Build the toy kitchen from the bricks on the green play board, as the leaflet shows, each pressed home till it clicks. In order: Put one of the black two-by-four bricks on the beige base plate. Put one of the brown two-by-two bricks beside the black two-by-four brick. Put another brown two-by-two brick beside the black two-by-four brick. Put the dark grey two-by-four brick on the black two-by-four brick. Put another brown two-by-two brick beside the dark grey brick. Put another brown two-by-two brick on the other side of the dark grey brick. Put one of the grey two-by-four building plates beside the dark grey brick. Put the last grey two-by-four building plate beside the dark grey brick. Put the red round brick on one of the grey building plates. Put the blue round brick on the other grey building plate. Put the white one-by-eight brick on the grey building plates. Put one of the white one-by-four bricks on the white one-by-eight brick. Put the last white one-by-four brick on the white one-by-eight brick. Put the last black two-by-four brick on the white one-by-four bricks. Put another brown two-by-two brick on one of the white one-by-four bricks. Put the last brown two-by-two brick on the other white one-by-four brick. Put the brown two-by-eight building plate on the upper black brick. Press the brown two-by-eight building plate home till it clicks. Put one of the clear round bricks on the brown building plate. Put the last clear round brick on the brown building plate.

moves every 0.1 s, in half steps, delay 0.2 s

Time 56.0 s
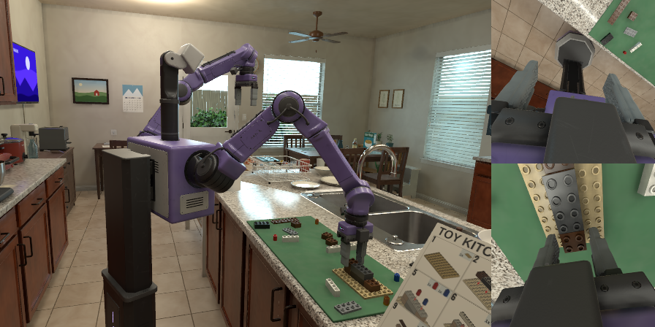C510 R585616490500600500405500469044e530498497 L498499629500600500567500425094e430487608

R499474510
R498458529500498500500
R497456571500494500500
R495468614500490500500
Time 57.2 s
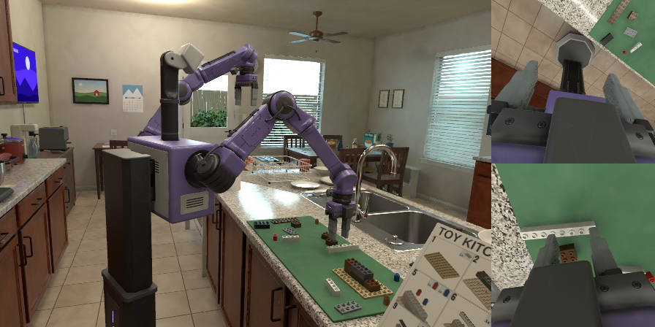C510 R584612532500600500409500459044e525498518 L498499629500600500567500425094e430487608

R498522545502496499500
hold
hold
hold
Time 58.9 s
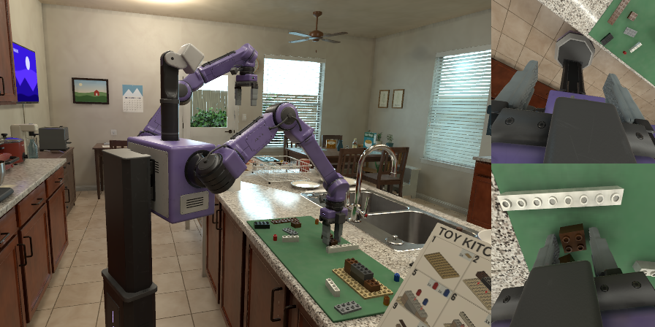C510 R583623545500600500411500455044e528506528 L498499629500600500567500425094e430487608

R500500500500500500460
R500500500500500500460
R500498500500500500490
R499494498500500500490
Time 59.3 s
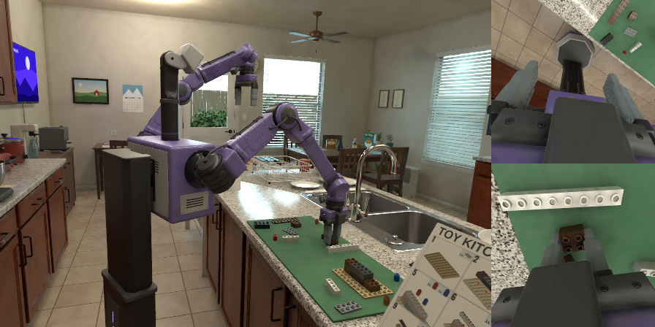C510 R583623545500600500411500455031e528506528 L498499629500600500567500425094e430487608

R500474496500500500490
R501452486
R506438448500504500500
R510438406500506500500
R514450369500508500500
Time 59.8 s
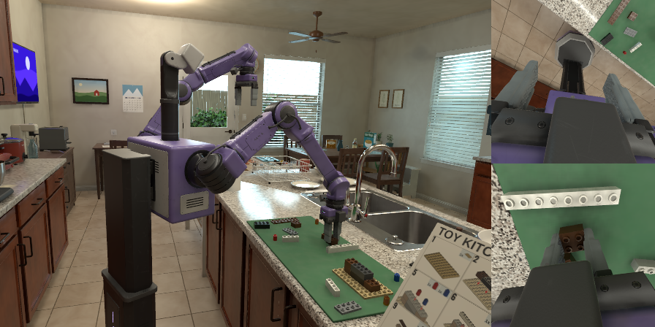C510 R583620545500600500411500455030e527505527 L498499629500600500567500425094e430487608

R517464347500508500500
R519474338498508501500
R520478336498508501500
R519480334498508501500e508490407
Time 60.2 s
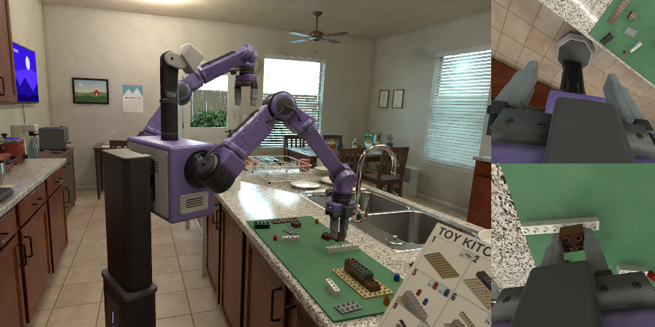C510 R585611528501600501409501458030e526498517 L498499629500600500567500425094e430487608

R519482334498508501500
R518484332500510500500
R519488334500510500500
R517494339498508501500
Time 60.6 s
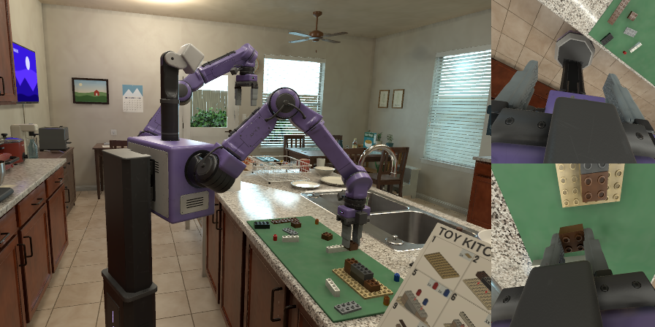C510 R588608503500600500408500462030e527496503 L498499629500600500567500425094e430488608

R517500354498508501500
R512512382
R508520414499506498500
R503518450
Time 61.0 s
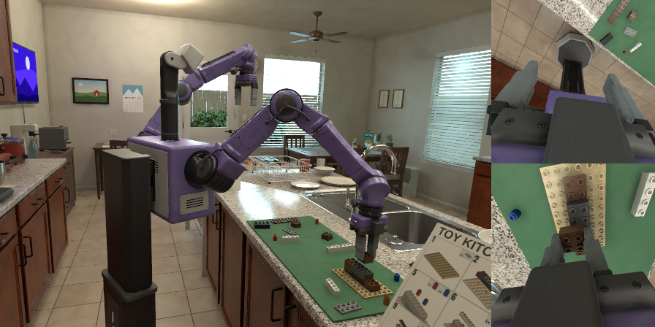C510 R591607478500600501406500466030e528497490 L498498629500600500567500425094e430488608

R502512476
hold
hold
R500500500
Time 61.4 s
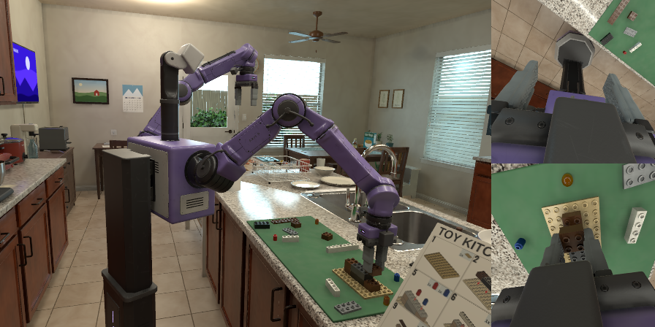C510 R592609467500600501405500469030e530500485 L498498629500600500567500425094e430488608

hold
R500502500
R500508500
R498518501
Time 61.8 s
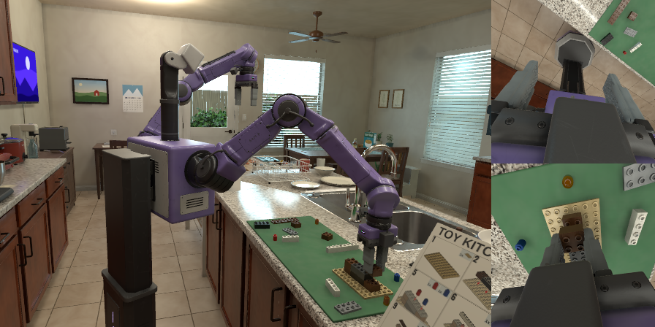C510 R593609467500600500405500469030e530500484 L498499629500600500567500425094e430488608

R498528501
R498532501
R499528503
R501520502
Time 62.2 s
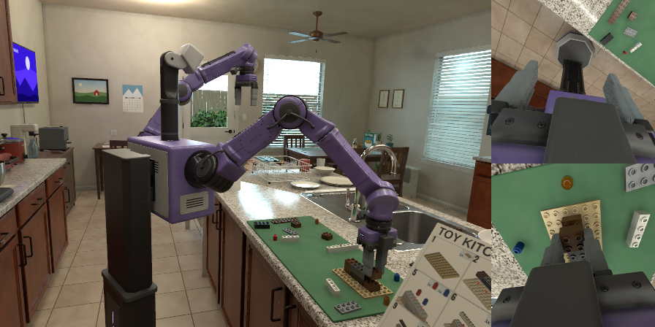C510 R592612467500600500405500469030e531501484 L498499629500600500567500425094e430488608

R500512500
R500508500
R500506500
hold
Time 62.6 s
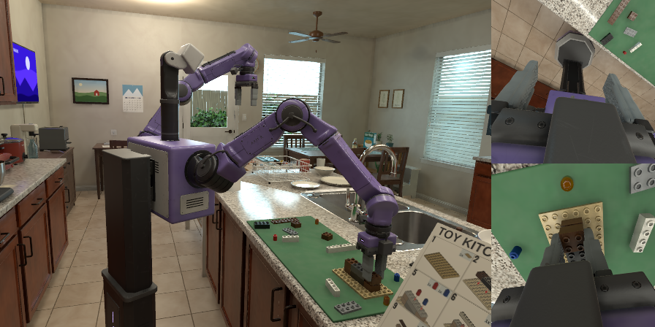C510 R592615467500600500405500469030e533503484 L498499629500600500567500425094e430488608

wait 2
R500508500
R500514500
R500518500
R500522500
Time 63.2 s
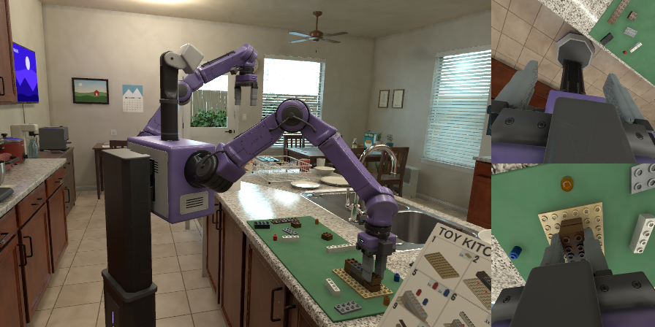C510 R592616467500600500405500469030e533504484 L498498629500600500567500425094e430488608

hold
hold
R500510500
R500504500
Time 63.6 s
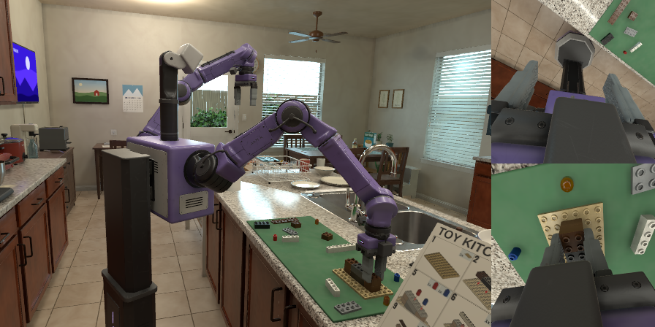C510 R592616467501600500405501469030e534504484 L497498629501600500567499425094e430488608

hold
hold
hold
hold
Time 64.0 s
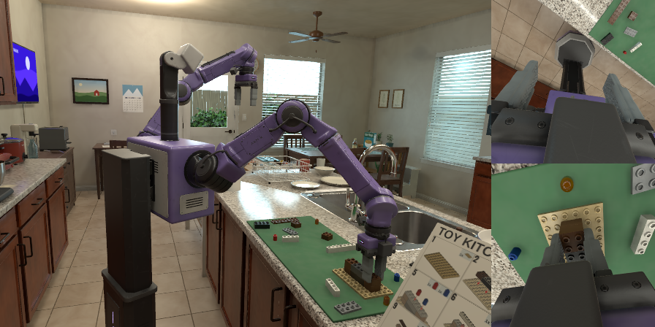C510 R592616467501600500405501469030e533504484 L498499629500600500567500425094e430488608

R500500500
hold
hold
hold
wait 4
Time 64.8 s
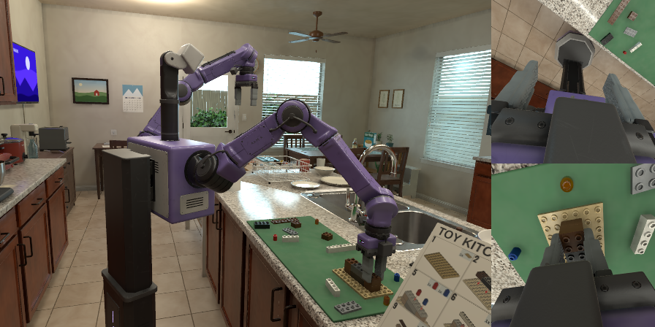C510 R592616467500600500405501469030e533504484 L498498629500600500567500425094e430488608

R500500500500500500514
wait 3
R500498500
R500490500
R497480499500496500500
